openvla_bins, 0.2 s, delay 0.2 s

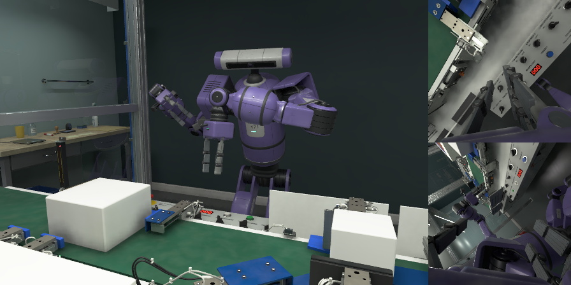R -162 -144 1530, 59 52 -62, 38 49 78, 128. L 4 89 1114, -8 99 7, -44 -10 89, 28. Camera 1299, -1 -99 -17

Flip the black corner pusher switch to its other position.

136 163 127 129 137 107 255 115 153 152 133 132 124 56
